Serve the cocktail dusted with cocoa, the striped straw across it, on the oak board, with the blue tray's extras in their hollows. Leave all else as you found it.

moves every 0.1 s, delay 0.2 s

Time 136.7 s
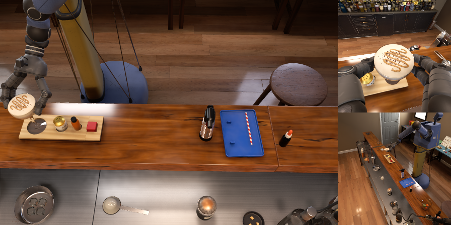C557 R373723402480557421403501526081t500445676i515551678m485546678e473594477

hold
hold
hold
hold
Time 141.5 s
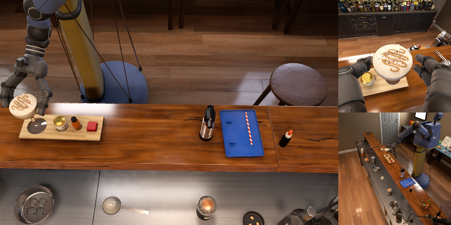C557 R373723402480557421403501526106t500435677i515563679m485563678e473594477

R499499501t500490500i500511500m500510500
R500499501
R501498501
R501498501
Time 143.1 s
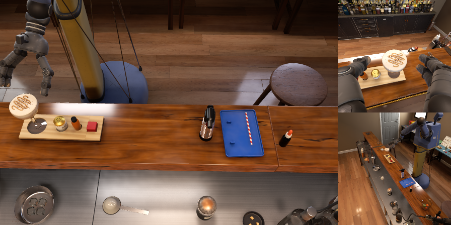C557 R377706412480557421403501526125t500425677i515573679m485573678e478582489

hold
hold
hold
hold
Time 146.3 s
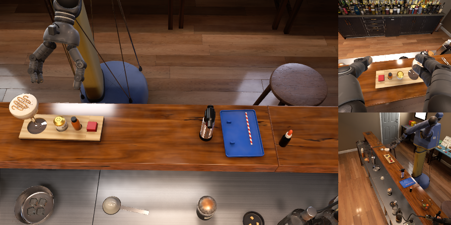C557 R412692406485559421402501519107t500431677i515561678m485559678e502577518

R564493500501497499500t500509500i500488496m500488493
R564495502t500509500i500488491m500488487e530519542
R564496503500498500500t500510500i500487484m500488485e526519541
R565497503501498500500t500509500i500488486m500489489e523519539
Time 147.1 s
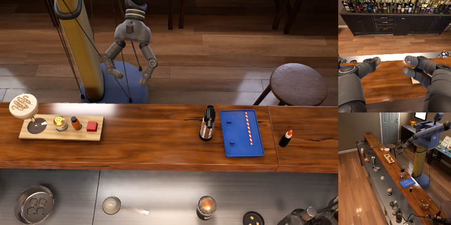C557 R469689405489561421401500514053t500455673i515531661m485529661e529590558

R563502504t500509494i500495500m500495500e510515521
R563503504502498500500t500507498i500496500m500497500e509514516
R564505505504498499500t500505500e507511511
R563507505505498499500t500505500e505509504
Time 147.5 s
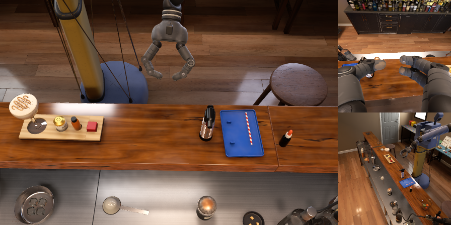C557 R498690406491563423401501512030t500469659i515521660m485521660e534596571

R563507504505498499500t500507500e503507499
R563510504507498499500t500506500e502504491
R562513503510497499500t500505500e500502481
R560517501513497499500t500502498i500498499m500497499e496497467
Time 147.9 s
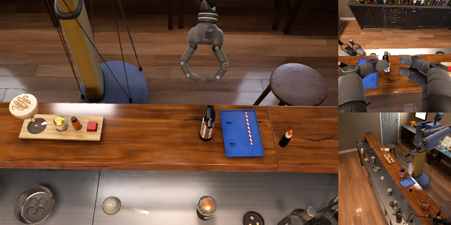C557 R526694407493568427401500510021t500476659i515519660m485519660e536599576

R557523500516497498500t500502500i500499500m500499500
R551527497520496498500t500502499i500498499m500498499e493503440
R542531496523496498500t500501501i500501501m500501501e495517430
R534533495524496498500e495528423
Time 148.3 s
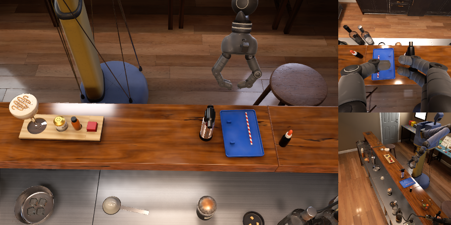C557 R553704407496582443400500507016t500479658i515518660m485518659e534598565

R524531495522496499500e491530424
R514529495519496499500e487530426
R510527496518497498500e482532425
R508527497518498499500e477537422
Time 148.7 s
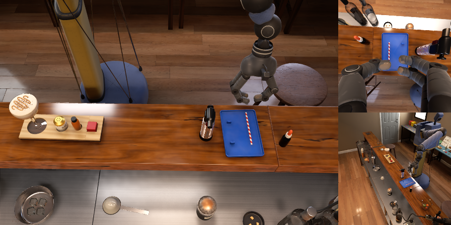C557 R568719405498596471400499502016t500480659i515519660m485518660e532607538

R507534496516498499500
R505538496514498499500
R501531498
R498519500503499498500
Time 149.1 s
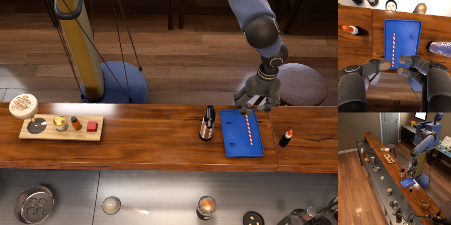C557 R573733404499600494400499498016t500480659i515519660m485518660e524619512

R498507504
hold
hold
hold
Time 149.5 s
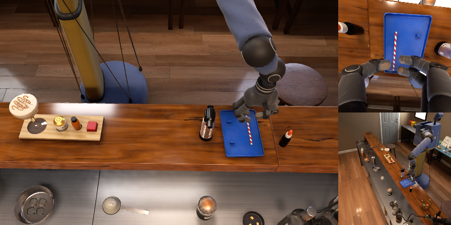C557 R573740403501600499400500497016t500480659i515519660m485518660e521625503

hold
hold
R499499502
hold
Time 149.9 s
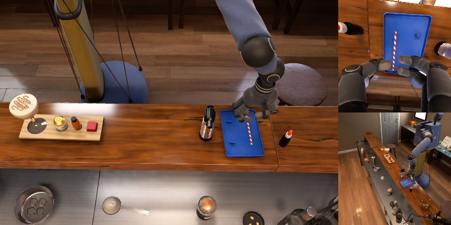C557 R573741403501600499400501497016t500480659i515519660m485518660e520626502

hold
hold
R498499502
hold
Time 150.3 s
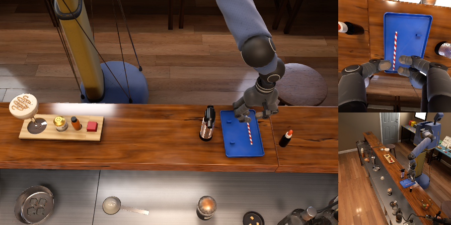C557 R573741403501600499400501497016t500480659i515519660m485518660e521626502

hold
hold
hold
hold
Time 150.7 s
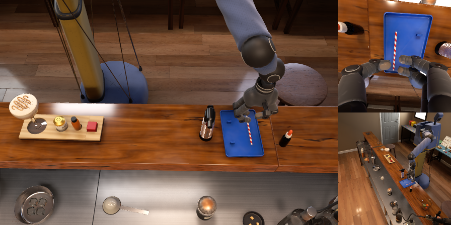C557 R573741403501600499400501497016t500480659i515519660m485518660e521626502

hold
R498498502
R498497503
hold
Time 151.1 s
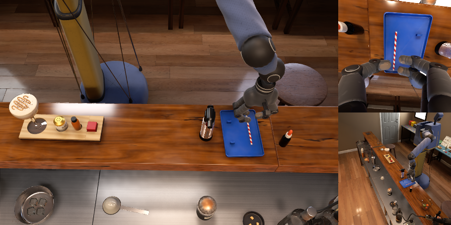C557 R573741403501600499400501497016t500480659i515519660m485518660e521626502

R498498502
hold
hold
R498503501501500501500
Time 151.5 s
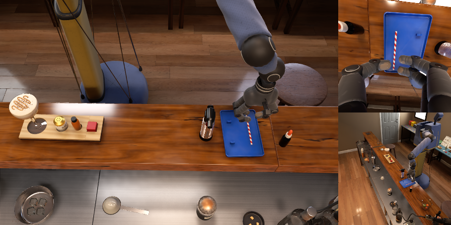C557 R573740403501600499400501497016t500480659i515519660m485518660e521626503

R498510501
R499517499
R499521499
R499520500
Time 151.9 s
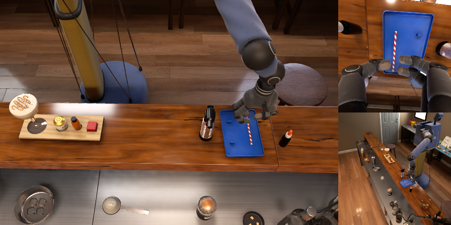C557 R573744403500600500400500497016t500480659i515519660m485518660e520628501

R499517501500500500500
R498513501
R497511501
R498507502
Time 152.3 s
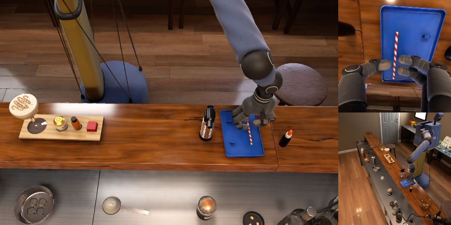C557 R574753402499600500400499497016t500480659i515519660m485518660e520634499

hold
hold
hold
R498499503
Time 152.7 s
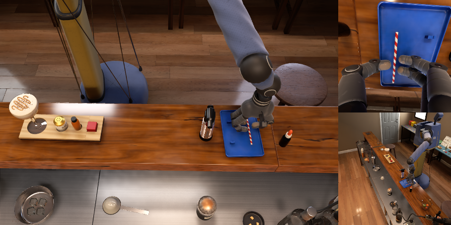C557 R574756402499600500400499497016t500480659i515519660m485518660e521637498

R498501503500500499500
R498502503
R498497501
R498497502
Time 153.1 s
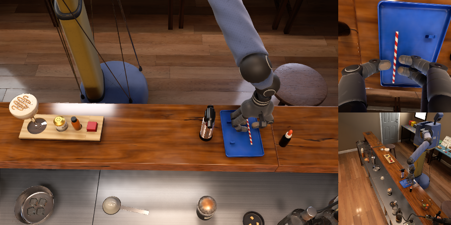C557 R574756402500600500400500498016t500480658i515519660m485518660e521637499

R498498502
hold
hold
hold
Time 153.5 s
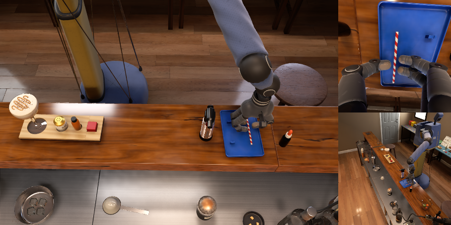C557 R574756402500600500400500498016t500480659i515519660m485518660e521636499

hold
R498499503
Rt500501500i500499500m500499500
Rt500505500i500494500m500495500
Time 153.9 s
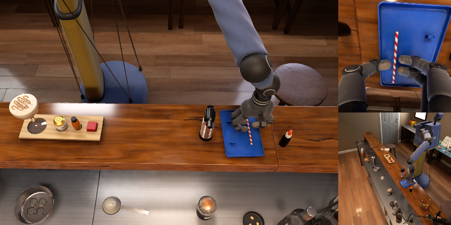C557 R574756402500600500400500498016t500480659i515519660m485518660e521636499

R498499502
Rt500504500i500494500m500495500
Rt500504500i500494500m500495500
Ri500494500m500495500
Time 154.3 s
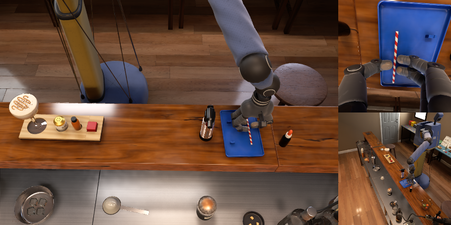C557 R574756402500600500400500498007t500484659i515514661m485514660e521636499

Rt500504500m500495500
Rt500504500m500496500
R498499502t500500499i500499499m500499499
R498500502t500501498i500497498m500499499
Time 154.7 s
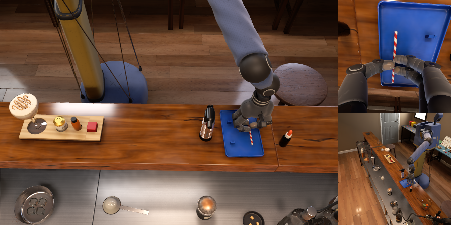C557 R574756402500600500400500498000t500488659i515509661m485508661e521636499

Rt500502498i500496498m500498498
hold
hold
R498496502
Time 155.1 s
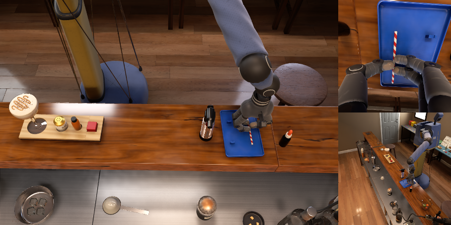C557 R574756402500600500400500498000t500488659i515508660m485508660e521637499

R498492502
R498490502499499500500t500502499m500499500
R498490503t500502499
R499493503500500500500m500499500
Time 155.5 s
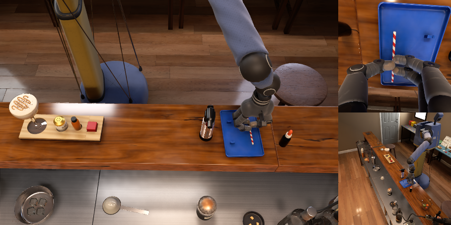C557 R574754402500600500400500497000t500490658i515505659m485507659e521636499

Rm500499500
hold
Rm500499500
R498498502
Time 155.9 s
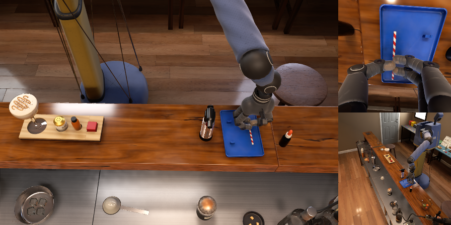C557 R574753402500600500400500497000t500491657i515505659m485506659e521634499

R498493502t500498500i500502500m500503500
R498489502t500493501i500509501m500508501
R498487502t500490502i500513501m500512501
R498489502t500492501m500510501
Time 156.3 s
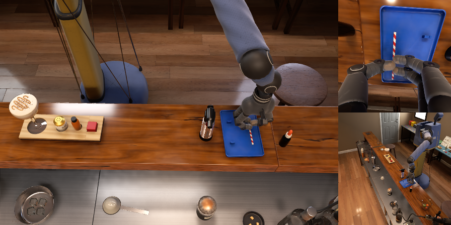C557 R574751402500600500400500497000t500490657i515506659m485507659e521634500

R499493502
Rt500498500
hold
hold
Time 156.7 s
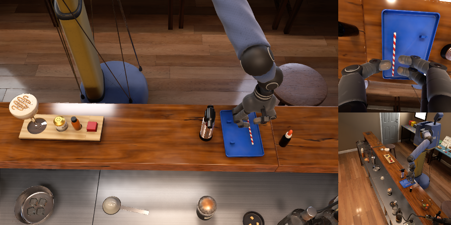C557 R574748402500600500400500497015t500481659i515518660m485518660e520632500

hold
hold
hold
R499504503500499500500
